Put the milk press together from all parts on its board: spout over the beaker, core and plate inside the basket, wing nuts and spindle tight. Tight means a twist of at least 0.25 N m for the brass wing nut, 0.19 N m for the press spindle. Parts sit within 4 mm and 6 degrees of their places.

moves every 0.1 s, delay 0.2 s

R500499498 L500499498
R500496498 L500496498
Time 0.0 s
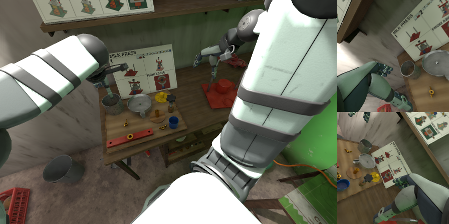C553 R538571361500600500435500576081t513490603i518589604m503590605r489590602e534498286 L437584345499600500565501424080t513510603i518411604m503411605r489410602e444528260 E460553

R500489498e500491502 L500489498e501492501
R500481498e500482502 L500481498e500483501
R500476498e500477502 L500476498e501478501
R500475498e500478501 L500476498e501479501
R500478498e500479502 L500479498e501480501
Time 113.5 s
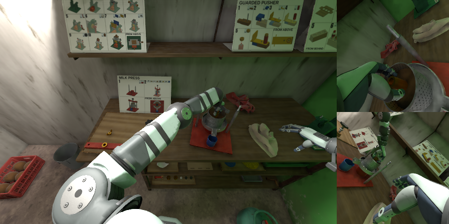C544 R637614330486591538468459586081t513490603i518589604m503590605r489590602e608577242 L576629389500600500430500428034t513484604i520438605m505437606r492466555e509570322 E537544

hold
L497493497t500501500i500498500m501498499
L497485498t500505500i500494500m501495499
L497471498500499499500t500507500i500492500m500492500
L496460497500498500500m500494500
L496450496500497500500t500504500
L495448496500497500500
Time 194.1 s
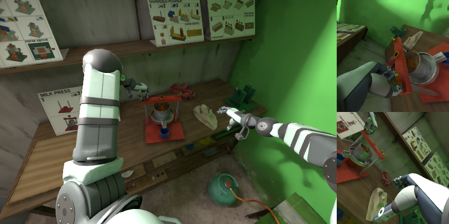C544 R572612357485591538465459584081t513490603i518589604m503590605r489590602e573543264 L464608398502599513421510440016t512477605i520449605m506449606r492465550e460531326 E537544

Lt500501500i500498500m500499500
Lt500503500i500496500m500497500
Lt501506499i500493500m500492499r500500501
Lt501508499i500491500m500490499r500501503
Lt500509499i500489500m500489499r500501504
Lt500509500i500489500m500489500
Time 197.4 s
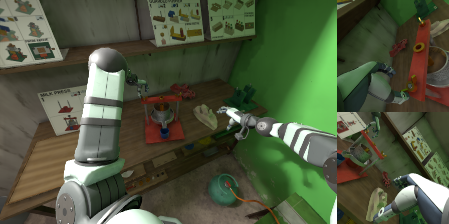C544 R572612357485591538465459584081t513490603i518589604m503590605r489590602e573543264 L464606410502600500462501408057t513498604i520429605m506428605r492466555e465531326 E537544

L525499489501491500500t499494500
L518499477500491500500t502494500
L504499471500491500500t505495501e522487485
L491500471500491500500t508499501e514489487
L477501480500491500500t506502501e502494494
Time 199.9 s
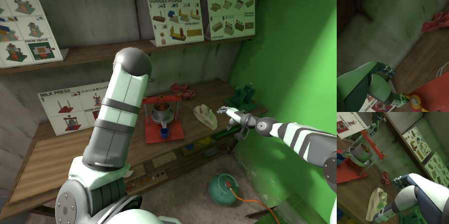C544 R572612357485591538465459584081t513490603i518589604m503590605r489590602e573543264 L459607411502600500542499409055t508496604i520429605m506428605r492466555e481530322 E537544

L522499480501492500500t505495501
L510500471500491500500t507498501e521494485
L498502469500491500500t507503501
L483501475500491500500t504505501
L472500486500491500500t501505500
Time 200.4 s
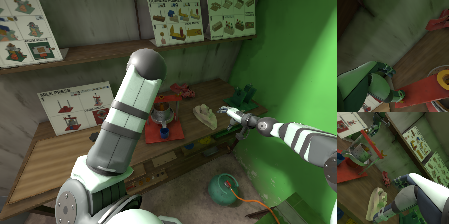C544 R572612357485591538465459584081t513490603i518589604m503590605r489590602e572543264 L463607401502600501555500417047t515489604i520429605m506428605r492466555e490527316 E537544

L469499501500491500500t498505500
L474499512499491500500t496503500
L486499518499491500500t495500500
L498498519500491500500t495496500
L507498515501491500500t497494500
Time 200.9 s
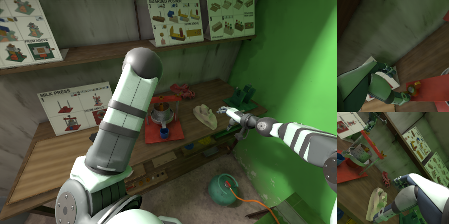C544 R572612357485591538465459584081t513490603i518589604m503590605r489590602e572543264 L452607403502600500567499426058t514499604i520429605m506428605r492466555e485529320 E537544

L511498509501492500500t500493500
L512498504500495500500t502493500
L511498502t504494500
L508499501t506496501
L506498501t508497501
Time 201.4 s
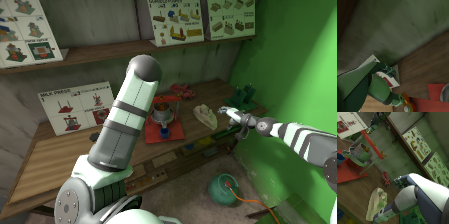C544 R572612357485591538465459584081t513490603i518589604m503590605r489590602e573543264 L456607408502600500575499434050t506492604i520429605m506428605r492466555e487533323 E537544

L501495501t509498501
L497492500t510499501
L497489499t510500501
L501488497t507502500
L506487490t505503500
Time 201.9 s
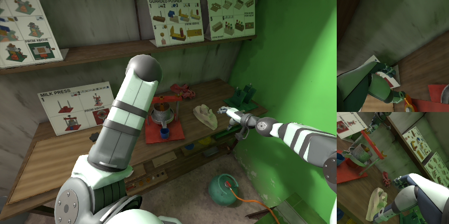C544 R572612357485591538465459584081t513490603i518589604m503590605r489590602e573543264 L454604408502600500575499434048t514489605i520429605m506428605r492466555e486532322 E537544

L512488483t503504500
L516494477t497503500
L517498475t495502500
L513500480t495501500
L508500487
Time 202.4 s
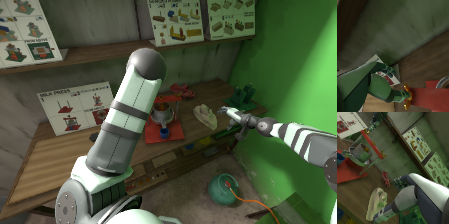C544 R572612357485591538465459584081t513490603i518589604m503590605r489590602e572543264 L461601400502600501575499434051t515493605i520429605m506428605r492466555e490526315 E537544

L504500493
hold
hold
hold
hold
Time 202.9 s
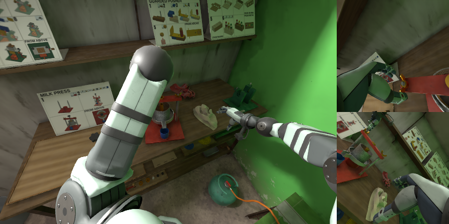C544 R572612357485591538465459584081t513490603i518589604m503590605r489590602e572543264 L463601397502600501575499434052t513493605i520429605m506428605r492466555e492525313 E537544

L501498497
hold
L500499498
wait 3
L500501499500495501500t500499500i500502500m500502500
L500504499500490502500t500496500i500506500m500505500
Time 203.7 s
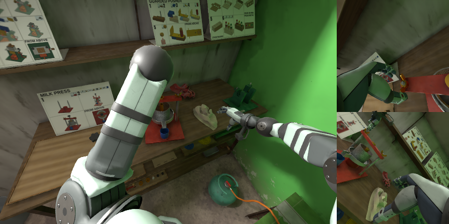C544 R572612357485591538465459584081t513490603i518589604m503590605r489590602e572543264 L463601397502600501575499434052t513493605i520429605m506428605r492466555e492525313 E537544

L501507499500492501500t500492500i500509500m500508500
L501509499501496501500t500490500i500510500m500510500
L500509498t500490500i500505500m500505500
L499509498500501500500t500497500i500504500m500505500
L499505498500508500500t500499500i499500500m500501500
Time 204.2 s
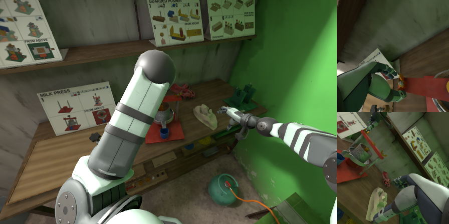C544 R572612357485591538465459584081t513490603i518589604m503590605r489590602e572543264 L463605398500600501581501442032t513483605i520439605m506438605r492466555e494528315 E537544

L500502499500514500500t500491498i499506499m499505499
L500499499500518500500t500498500i500501500m500501500
L500499498500519500500t500493498i500503499m500503499e497497499
L500499498500519500500t500502501i500499501m500500501
L500499499500519500500t499502500i500499500
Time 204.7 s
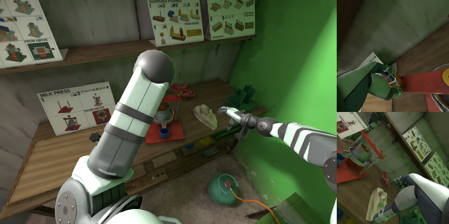C544 R572612357485591538465459584081t513490603i518589604m503590605r489590602e572543264 L463607398500600501565501424024t514478604i520442605m505442605r492466555e493527314 E537544

L500499499500519500500t498503501
L500499499500519500500t497503500i501500500
L500499499500519500500t496502500
L500499499500519500500
L500499499500517500500t495501500
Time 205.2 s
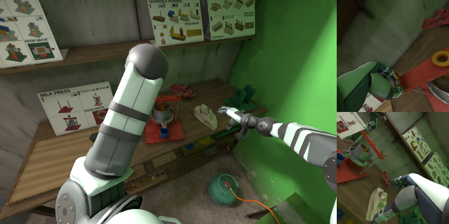C544 R572612357485591538465459584081t513490603i518589604m503590605r489590602e572543264 L462607398500600501536501407026t515481605i519441605m505442606r492466555e488524314 E537544

L500499499500515500500
L500499498500513500500t493500499i502500500
L500499498501512500500
L500499498500512500500t492500499
L500498499500513500500t491500499
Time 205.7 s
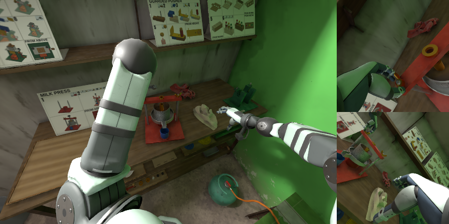C544 R572612357485591538465459584081t513490603i518589604m503590605r489590602e573543264 L462607398500600501511501401027t516481604i519441605m505442606r492466555e482523315 E537544

L500498499500513500500t490499500
L500499498500512500500t489499500
L500499498500512500500t488498499
L500499498500513500500t487498499i502501500
L500499498500511500500t486498499
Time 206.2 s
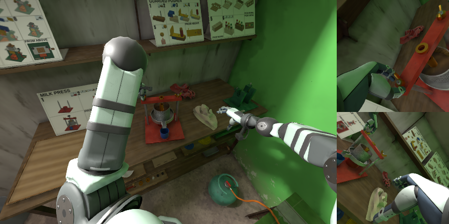C544 R572612357485591538465459584081t513490603i518589604m503590605r489590602e573543264 L462607398500600501491501400027t517481605i519441605m505442606r492466555e477522317 E537544

L500499498500509500500t485498498i503502500
L500499498500506500500t484498498
Lt483498498
L500499498500503500500t482498498
Lt481497497i503503499
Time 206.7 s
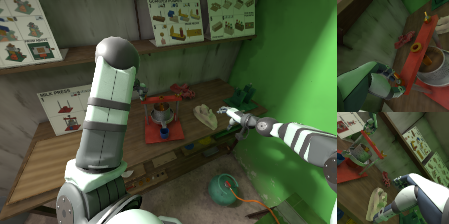C544 R572612357485591538465459584081t513490603i518589604m503590605r489590602e572543264 L462607399500600501480501402027t517481605i519440606m505442606r492466555e474523318 E537544

hold
Lt480497497
Lt480497497
Lt479496497i503504500
L500499498500501500500t478499496i503501500m500498500
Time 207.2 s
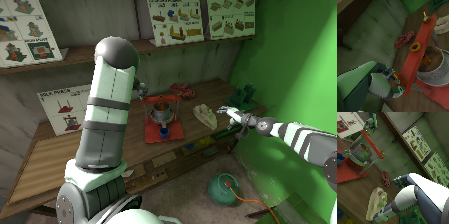C544 R572612357485591538465459584081t513490603i518589604m503590605r489590602e572543264 L462607398500600501479501402027t516481605i520440605m505442606r492466555e473523318 E537544

L501499498500494500500t478503496i504497500m500494500
L501499498500487499500t477507496i504493500m500491500
L501497497501484499500t477512496i505487500m500489500
L500493497501484500500t479517495i505482499m500489499
L498488498500489500500t487516495i500486499m500490500
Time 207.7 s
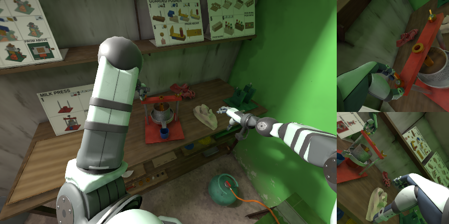C544 R572612357485591538465459584081t513490603i518589604m503590605r489590602e572543264 L463607398501600501496501400042t502488603i523434606m505433606r492466555e478522316 E537544

L500485498t513509502i496493500m500493500
L500480498t519501504i496499500
L500477497t518498504e503494493
L494485492501499500500t510498502
L486497487501498500500
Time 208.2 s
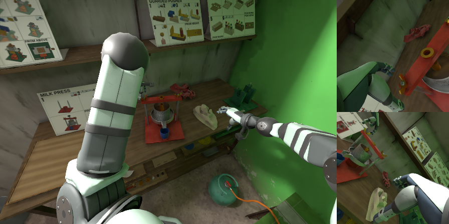C544 R572612357485591538465459584081t513490603i518589604m503590605r489590602e573543264 L463599398501600501506501400065t508500604i521422605m505423605r492466555e480519312 E537544

L475509480501496500500i499500501
L466516474500494500500
L460520470501494500500
L458523469501494500500
L459524469501493500500
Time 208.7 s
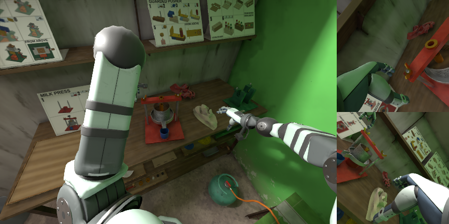C544 R572612357485591538465459584081t513490603i518589604m503590605r489590602e572543264 L449604388501600502513502401064t513499605i520422606m505422605r492466555e476517311 E537544

L459524469501493500500
L459524469501493500500
L458524468501493500500
L458524468500493500500
L459524469500494500500
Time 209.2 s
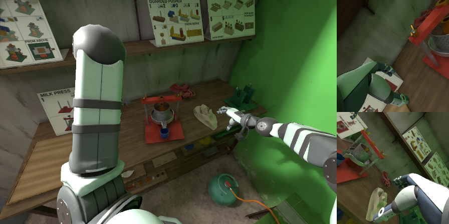C544 R572612357485591538465459584081t513490603i518589604m503590605r489590602e573543264 L428617372501600504526504403064t513499605i520422606m505422605r492466555e464518314 E537544

L459524469501494501500
L459524469501493501500
L462522471501494500500
L466520474501495500500
L476514481501496500500
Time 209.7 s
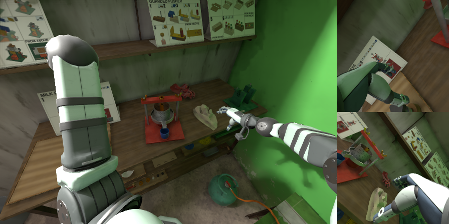C544 R572612357485591538465459584081t513490603i518589604m503590605r489590602e573543264 L407631357500600505536505407064t513499605i520422606m505422605r492466555e444524318 E537544

L486508488
L494503494500499500500
L498500497
hold
L500499498
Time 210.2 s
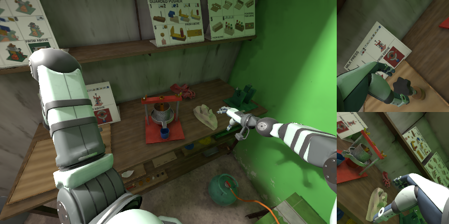C544 R572612357485591538465459584081t513490603i518589604m503590605r489590602e573543264 L400635351500600506540505408064t513499605i520422606m505422605r492466555e437528318 E537544

hold
hold
L500499498
hold
L500500498
L498504497499498501500
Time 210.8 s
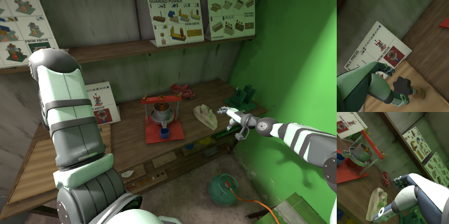C544 R572612357485591538465459584081t513490603i518589604m503590605r489590602e573543264 L400635351500600505540505409064t513499605i520422606m505422605r492466555e437528318 E537544

L496508495497497501500
L497511495
L499511497499499500500
L500507499
L500503499
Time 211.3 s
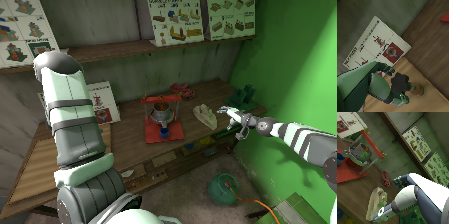C544 R572612357485591538465459584081t513490603i518589604m503590605r489590602e573543264 L399640350499600502543502410064t513499605i520422606m505422605r492466555e436531320 E537544

hold
hold
L500499498
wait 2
Lt500497500i500501500m500503500
Lt500496500i500503500m500505500
Lt500496500
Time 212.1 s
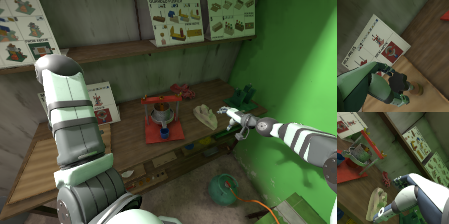C544 R572612357485591538465459584081t513490603i518589604m503590605r489590602e573543264 L398641350499600502543503410063t513499605i520422606m505423605r492466555e435532321 E537544

Lt500496500i500503500m500505500
Lt500496500i500503500m500505500
Lt500496500m500505500
Lt500496500i500503500m500505500
Lt500501500i500503500m500501500
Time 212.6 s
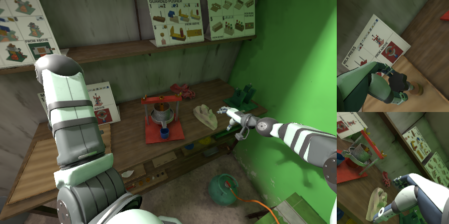C544 R572612357485591538465459584081t513490603i518589604m503590605r489590602e573543264 L398641350499600502543503410050t513493605i520428606m505431606r492466555e435532321 E537544

Li500503500
Li500503500
Li500503500
Li500504500
hold
Lt500496500i500501499m500502499
Lt500489499i500504499m500506498r500500499
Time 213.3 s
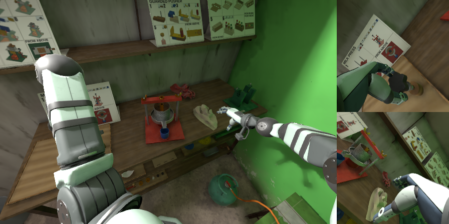C544 R572612357485591538465459584081t513490603i518589604m503590605r489590602e573543264 L398641350499600502543503410049t513494605i520432605m505432605r492466555e435532320 E537544

Lt501482498i500507499m500508498r500500497
Lt501483498i499509499m500508498
Lt501482498i499511499m500510498
Lr500500498
Lr500500498
Lr500500498
L500495498
L500489498r500499498
L500480498
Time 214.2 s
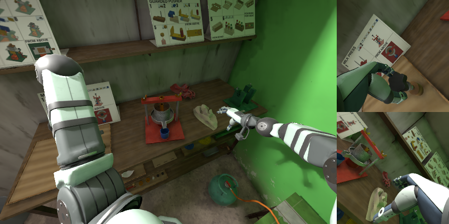C544 R572612357485591538465459584081t513490603i518589604m503590605r489590602e573543264 L398641350499600502543502410046t513492604i520433605m506433605r492466550e436531320 E537544

L501472497
L501466497r500499498
L501464497500501500500
L508465500500503500500
L520467506500506500500
